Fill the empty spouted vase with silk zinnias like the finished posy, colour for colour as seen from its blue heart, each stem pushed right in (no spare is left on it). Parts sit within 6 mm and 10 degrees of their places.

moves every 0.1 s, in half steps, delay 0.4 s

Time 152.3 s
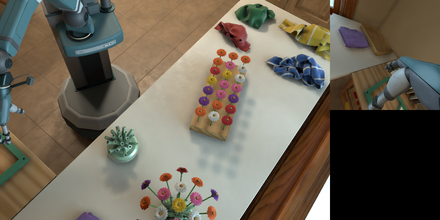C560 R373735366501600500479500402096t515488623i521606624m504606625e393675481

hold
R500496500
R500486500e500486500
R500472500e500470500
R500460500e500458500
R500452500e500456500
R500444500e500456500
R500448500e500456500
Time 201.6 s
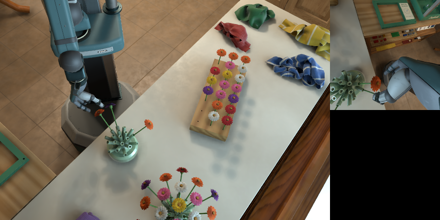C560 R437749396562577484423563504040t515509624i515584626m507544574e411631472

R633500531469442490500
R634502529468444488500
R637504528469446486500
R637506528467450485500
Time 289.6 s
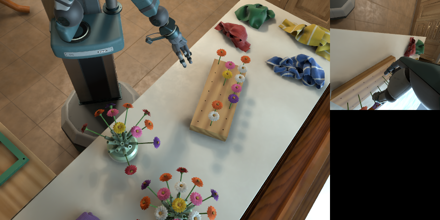C560 R534748451544557431546552572040t515509625i515584625m506544574e441637478

R595510570533514471500
R589516565532512473500
R568524549525508479500
R541528530515506487500
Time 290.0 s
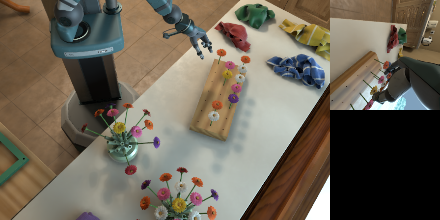C560 R555750466549561438564524573040t515509625i515584625m506544574e453643480

R519520516508502493500
hold
hold
hold
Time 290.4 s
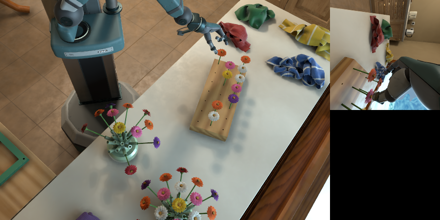C560 R569754475553564445571502571040t515509625i515584625m506544574e464651483

R499516502t500504500i500495500
R499532502
R500538500t500504500i500495500
R498530499t500503500i500495500
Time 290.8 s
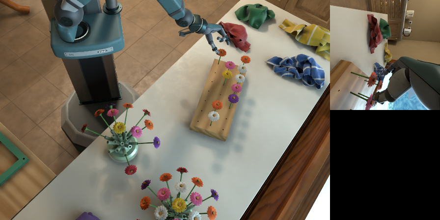C560 R570755476554564446571500570040t515509625i515584625m506544574e465652483

R498518499t500503500i500495500
Rt500503500i500495500
Rt500504500i500495500
Rt500504500i500495500
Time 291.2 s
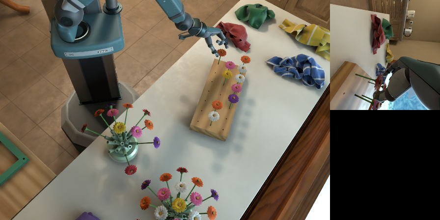C560 R570762476554564446571500571033t515513625i515578625m506544574e469656483

Rt500501500i500498500
R500496500t500505499i501495499m500500498
R500482500m500500497
R500464500t500507499i500494499m500500497
R498442499m500500497
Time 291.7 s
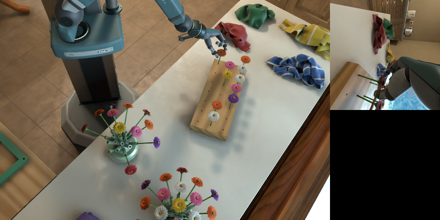C560 R570763476554564446571500571028t515516625i515574626m506543574e469656483

R495428496m500500497
R482432476501506503500m500500497
R467448452502510505500
R449462425505516509500m500501498
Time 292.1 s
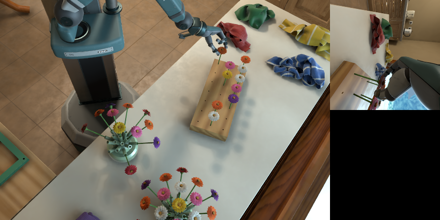C560 R570756476554564446571500571026t515517624i515573625m506544570e465652483

R435472406506522511500
R428476398506524511500
R425478395505524513500
R424478397507526514500
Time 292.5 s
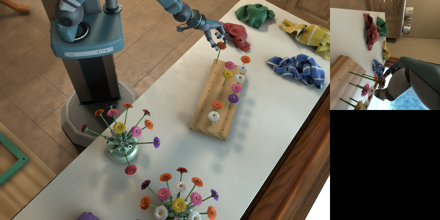C560 R563744467548567443576501566025t515518624i515572625m506544567e455644481

R423478396506526516500
R420476397508528517500
R417476398509528518500
R416474400509530518500
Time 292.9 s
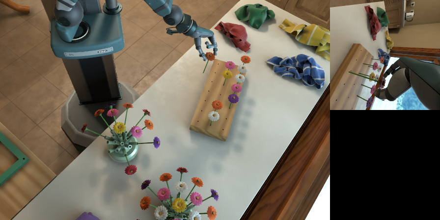C560 R547739447532573439586506552025t515518624i515572625m506545567e443638476

R416474401509530518500i501494499
R411476402512532517500
R409478401512532517500
R409480401513534515500
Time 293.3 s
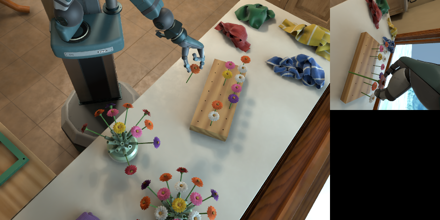C560 R530735427511579440593513534025t515519624i515572625m506545567e433634473

R409482401514536513500
R407486400515538511500
R407490397515540509500
R408494394515542507500
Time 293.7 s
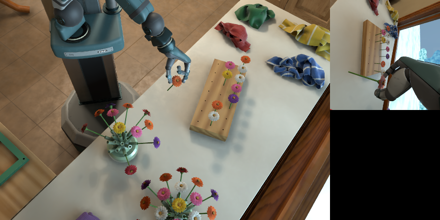C560 R511730408489585448597522514024t515518624i515571625m506545567e427633471

R411500393513542506500
R414506390514542504500
R418514387512540503500
R421524384511540501500
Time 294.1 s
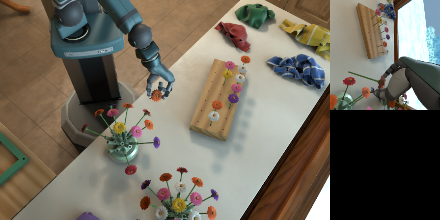C560 R492728389470588464595528489024t515518624i515571625m506545567e425634465

R426530384511538501500
R429538388511536501500
R429544388511534501500
R429546392511530501500
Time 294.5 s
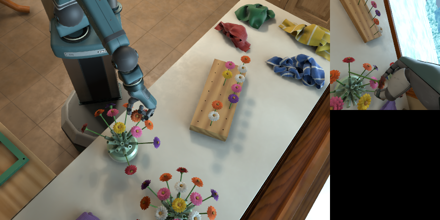C560 R476731368461590483588532465024t515518624i515571625m506545567e427638452

R433546401511526501500
R446540422508522502500
R459530446506514501500
R478514472502508501500
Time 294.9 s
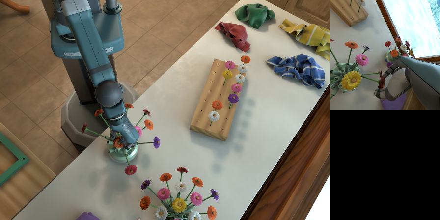C560 R461739346458591501577536447024t515518624i515571625m506545567e428649434

R491504491500502500500
hold
hold
R501508503498498499500
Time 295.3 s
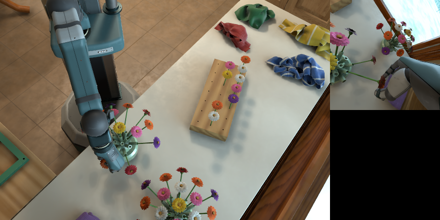C560 R453745334458590511570540441024t515518624i515571625m506545567e427658423

R503516508
R503518512498498499500
R504520515
R506524520500498500500
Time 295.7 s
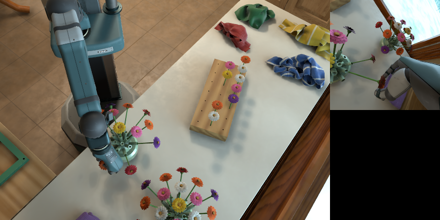C560 R453746334458590510570539441024t515518624i515571625m506545567e427658423

R508528526500496500500
R510526527
R507522523500498500500
R505514513
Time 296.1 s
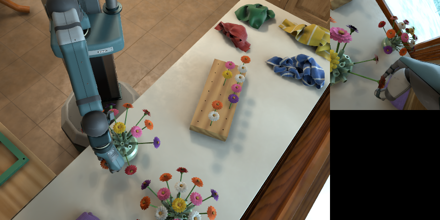C560 R453750337458590509571539441024t515518624i515571625m506545567e427657424

hold
hold
hold
hold
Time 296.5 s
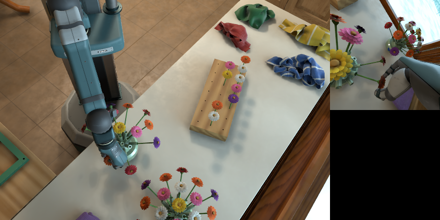C560 R455755342458590508572539443024t515518624i515571625m506545567e428656426

R499500502t500503500i500498500
R499502502t501500500i500499500
R500500500t500498500i500502500
Rt500496500i500504500
R499496497t500490500i500513500m500500502
R498492495m500499505
R495482482t500495500i500508500m500499505
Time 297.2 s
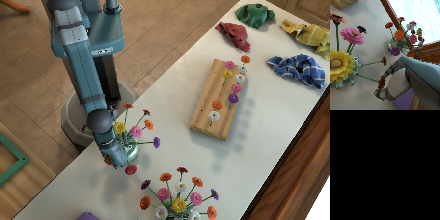C560 R455755342458590508572539443025t515518624i515571625m506545567e428656426

R497472474m500499505
R515468483496496500500m500500503
R541470501492488498500
R573474527486476498500
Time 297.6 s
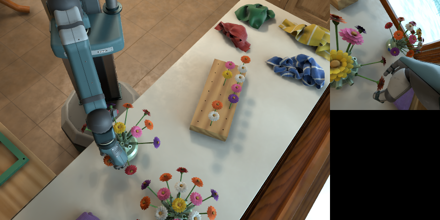C560 R455754341458590508572539443040t515509624i515583625m506544570e427656425

R596482549479466497500m500500501
R606490562478462496500
R608494567478462496500
R607498569478464494500
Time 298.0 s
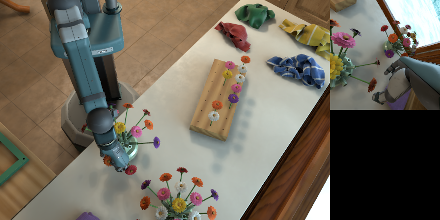C560 R460747339458591502576536445040t515509624i515584625m506544574e430654428

R608500572478464494500
R606500576478464494500
R603504577479464493500
R601504577477466492500
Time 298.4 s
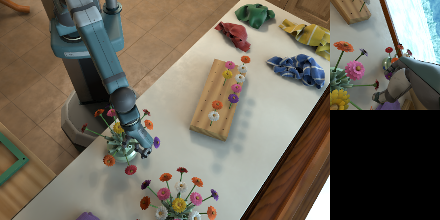C560 R482745350463590476589526463040t515509624i515584625m506543574e435648439

R600506579478466490500
R599508581478466490500
R599510581478466490500
R599512581477468487500
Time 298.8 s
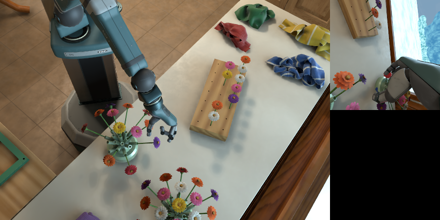C560 R504746365477586454597518484040t515509624i515584625m506543574e440645447

R596512582477468487500
R596514582478470485500
R595516581480470486500
R593520580480472486500
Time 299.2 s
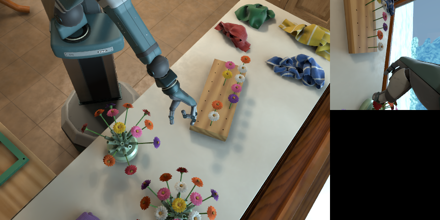C560 R525747380496577437599510507040t515509624i515584625m506543574e447646453

R586524575482474487500
R564530556487482490500
R539530536493490492500
R517520516495494496500
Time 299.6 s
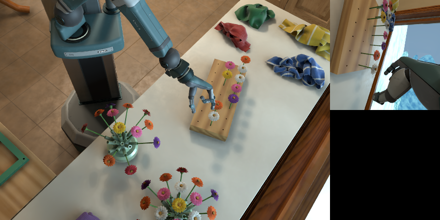C560 R546749396518566427596504527040t515509624i515584625m506543574e456650457

R506508507
hold
hold
R499516502t500505500i500495500
